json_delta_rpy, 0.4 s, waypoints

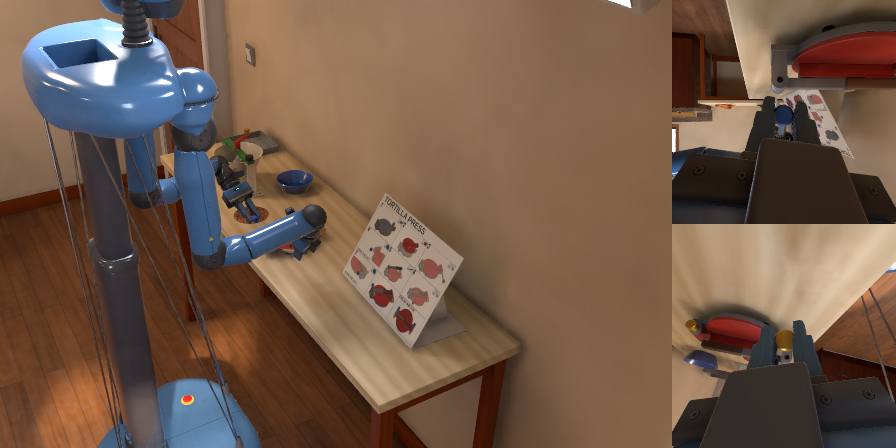R 423 -127 97, 7 51 -86, -91 -32 -27, 21. L 385 137 105, 17 -80 -57, 98 9 17, 21. Base. Camera -512 -1858 1375, 45 73 -51, 85 -52 1

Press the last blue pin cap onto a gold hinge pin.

{"right": {"position": {"x": -19.8, "y": 64.1, "z": -37.9}, "rotation": {"roll": 14.8, "pitch": 10.5, "yaw": -8.9}, "grip": 0.00}, "left": {"position": {"x": 0.2, "y": -0.1, "z": 0.0}, "grip": 0.00}}
